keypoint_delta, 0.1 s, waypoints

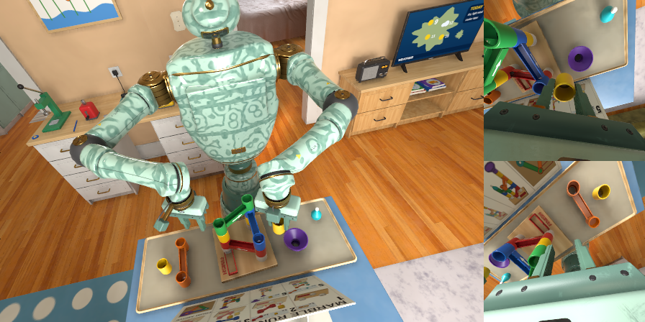R -221 610 377, 0 100 -1, -98 0 21, 40. L 26 619 370, 1 100 1, 93 -1 -37, 36. Base. Camera 814, -9 69 72, 99 13 0

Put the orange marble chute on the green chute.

R454556478501500511498499484 L485483475465501512531500485 B500500500
